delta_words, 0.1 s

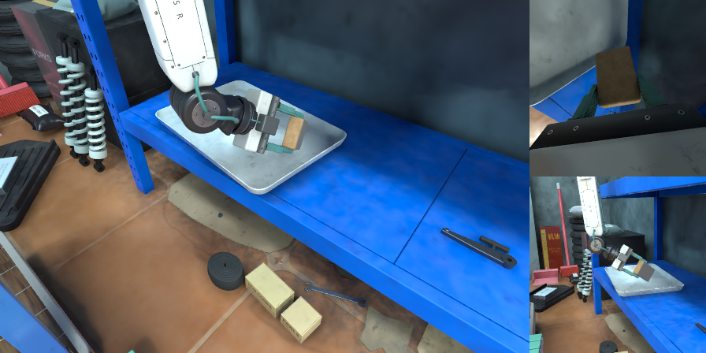R 55 387 582, 75 53 40, 29 -81 52, 66. Camera 514, 0 66 75, 100 0 0

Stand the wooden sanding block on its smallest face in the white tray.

R left 21 up 4 away 12 tipnear 13 ccw 13 tipright 4 close 10
